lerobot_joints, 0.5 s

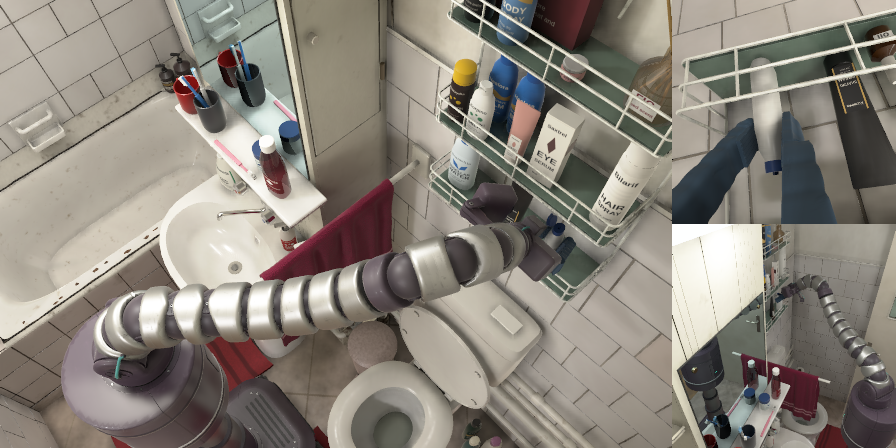R joints 40 27 2 -8 30 30 -29, 777 -440 253, 74 -1 -67, 4 100 3, 29. Torso joints 481. Camera 154 -652 1269, 28 43 -86, 76 -64 -7
{"j1.pos": 39.7, "j2.pos": 27.1, "j3.pos": 1.9, "j4.pos": -8.0, "j5.pos": 29.8, "j6.pos": 30.5, "j7.pos": -29.3, "grip.pos": 25, "t1.pos": 480.7}

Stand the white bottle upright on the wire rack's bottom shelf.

{"j1.pos": 39.4, "j2.pos": 27.9, "j3.pos": 2.2, "j4.pos": -9.3, "j5.pos": 30.4, "j6.pos": 31.2, "j7.pos": -28.1, "grip.pos": 0, "t1.pos": 480.3}
